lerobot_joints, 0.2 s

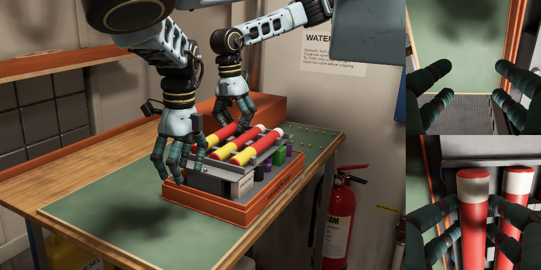R joints 68 32 -93 98 -104 81 68, 399 -89 1041, -14 0 -99, -99 -1 14, 23, tips 19 -20 130, 19 20 130, -19 20 130, -19 -20 130. L joints 82 62 -114 125 -112 67 -21, 347 220 1048, 0 0 -100, 1 -100 0, 44, tips 19 30 131, 19 -30 131, -19 -30 131, -19 30 131. Torso joints 940. Base. Camera -77 761 1382, 53 -77 -36, -83 -56 -1
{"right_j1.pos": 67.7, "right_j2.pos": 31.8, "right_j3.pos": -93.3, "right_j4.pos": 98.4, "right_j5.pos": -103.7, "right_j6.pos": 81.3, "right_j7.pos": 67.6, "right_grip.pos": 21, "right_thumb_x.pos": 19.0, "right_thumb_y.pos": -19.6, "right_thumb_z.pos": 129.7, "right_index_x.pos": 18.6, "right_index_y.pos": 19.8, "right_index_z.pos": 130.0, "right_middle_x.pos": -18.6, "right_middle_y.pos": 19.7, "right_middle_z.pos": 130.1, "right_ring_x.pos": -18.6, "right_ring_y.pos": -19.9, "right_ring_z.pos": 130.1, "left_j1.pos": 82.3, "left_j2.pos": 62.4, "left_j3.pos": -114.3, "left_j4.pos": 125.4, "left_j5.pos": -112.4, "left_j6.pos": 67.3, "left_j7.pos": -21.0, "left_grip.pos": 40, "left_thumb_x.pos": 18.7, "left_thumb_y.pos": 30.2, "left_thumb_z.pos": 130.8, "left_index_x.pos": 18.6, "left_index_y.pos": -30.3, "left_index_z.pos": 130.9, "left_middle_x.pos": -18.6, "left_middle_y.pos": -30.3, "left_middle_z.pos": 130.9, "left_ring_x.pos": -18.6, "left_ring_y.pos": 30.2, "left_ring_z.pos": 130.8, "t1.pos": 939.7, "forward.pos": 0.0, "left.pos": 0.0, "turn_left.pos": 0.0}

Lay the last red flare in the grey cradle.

{"right_j1.pos": 66.6, "right_j2.pos": 31.5, "right_j3.pos": -93.8, "right_j4.pos": 97.3, "right_j5.pos": -104.5, "right_j6.pos": 79.9, "right_j7.pos": 67.1, "right_grip.pos": 7, "right_thumb_x.pos": 18.5, "right_thumb_y.pos": -2.1, "right_thumb_z.pos": 123.2, "right_index_x.pos": 18.6, "right_index_y.pos": -8.0, "right_index_z.pos": 117.1, "right_middle_x.pos": -18.6, "right_middle_y.pos": -8.7, "right_middle_z.pos": 116.4, "right_ring_x.pos": -18.6, "right_ring_y.pos": 8.0, "right_ring_z.pos": 116.7, "left_j1.pos": 82.3, "left_j2.pos": 62.4, "left_j3.pos": -114.4, "left_j4.pos": 125.4, "left_j5.pos": -112.4, "left_j6.pos": 67.3, "left_j7.pos": -21.0, "left_grip.pos": 40, "left_thumb_x.pos": 18.7, "left_thumb_y.pos": 30.4, "left_thumb_z.pos": 130.8, "left_index_x.pos": 18.6, "left_index_y.pos": -30.6, "left_index_z.pos": 130.9, "left_middle_x.pos": -18.6, "left_middle_y.pos": -30.7, "left_middle_z.pos": 130.9, "left_ring_x.pos": -18.6, "left_ring_y.pos": 30.5, "left_ring_z.pos": 130.8, "t1.pos": 939.8, "forward.pos": -0.1, "left.pos": 0.1, "turn_left.pos": 0.0}
